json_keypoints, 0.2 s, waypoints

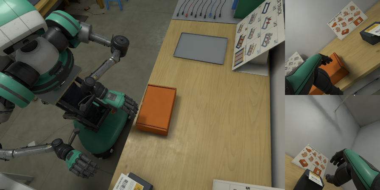R 513 -308 158, 91 -5 -42, 42 -2 91, 39, tips 15 20 125, 21 73 126, 4 73 125, -13 74 122, -27 75 109. L 496 -31 142, 23 2 -97, -97 -8 -24, 96, tips 15 10 123, 21 -104 125, 4 -104 125, -13 -105 122, -28 -103 103. Base. Camera 836 -261 889, -34 40 -85, 89 44 -15
{"right": {"points": [404.4, -301.9, 208.9, 500.8, -307.1, 131.8, 525.4, -308.3, 184.9], "thumb": [15.4, 19.7, 124.5], "index": [21.3, 73.2, 125.7], "middle": [4.0, 73.2, 125.4], "ring": [-12.9, 73.9, 121.7], "little": [-26.9, 75.4, 109.5]}, "left": {"points": [467.8, -34.1, 258.7, 439.8, -36.0, 128.4, 552.2, -26.9, 155.7], "thumb": [14.6, 10.1, 123.2], "index": [21.2, -103.7, 124.8], "middle": [4.1, -104.3, 125.2], "ring": [-12.9, -105.4, 121.8], "little": [-28.4, -103.1, 102.9]}, "base": [0.0, 0.0, 0.000]}

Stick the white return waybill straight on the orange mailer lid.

{"right": {"points": [407.7, -303.2, 198.0, 503.7, -307.9, 120.1, 528.9, -309.2, 174.2], "thumb": [15.2, 19.2, 124.5], "middle": [4.0, 72.4, 125.4], "little": [-27.0, 75.6, 109.5]}, "left": {"points": [468.1, -33.7, 258.2, 440.1, -35.6, 127.9, 552.4, -26.4, 155.3], "thumb": [14.6, 10.2, 123.1], "index": [21.1, -103.9, 125.3]}, "base": [0.5, 0.7, 0.000]}
